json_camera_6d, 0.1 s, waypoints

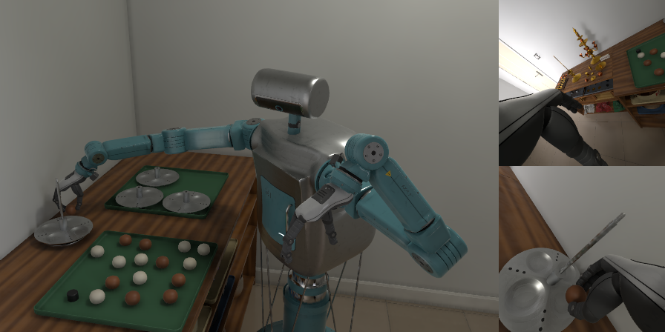R -632 146 1592, -2 92 38, -99 4 -17, 30, tips 14 24 124, 21 70 125, 4 69 125. L 123 163 913, -2 92 38, 87 -17 46, 96, tips 15 12 123, 21 -106 124, 4 -106 125. Base. Camera 841, 2 -92 -38
{"right": {"position": [-0.632, 0.146, 1.592], "rotation": [0.170, 0.380, -0.909, -0.985, 0.043, -0.167], "gripper": 0.030, "thumb": [0.014, 0.024, 0.124], "index": [0.021, 0.070, 0.125], "middle": [0.004, 0.069, 0.125]}, "left": {"position": [0.123, 0.163, 0.913], "rotation": [-0.485, -0.344, 0.804, 0.874, -0.166, 0.457], "gripper": 0.096, "thumb": [0.015, 0.012, 0.123], "index": [0.021, -0.106, 0.124], "middle": [0.004, -0.106, 0.125]}, "base": [0.000, 0.000, 0.000]}

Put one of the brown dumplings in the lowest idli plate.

{"right": {"position": [-0.632, 0.160, 1.597], "rotation": [0.170, 0.380, -0.909, -0.985, 0.043, -0.166], "gripper": 0.016, "thumb": [0.014, 0.027, 0.124], "index": [0.021, 0.066, 0.125], "middle": [0.004, 0.068, 0.125]}, "left": {"position": [0.124, 0.163, 0.913], "rotation": [-0.485, -0.345, 0.804, 0.874, -0.166, 0.457], "gripper": 0.096, "thumb": [0.015, 0.012, 0.123], "index": [0.021, -0.106, 0.124], "middle": [0.004, -0.106, 0.125]}, "base": [0.000, 0.000, 0.000]}
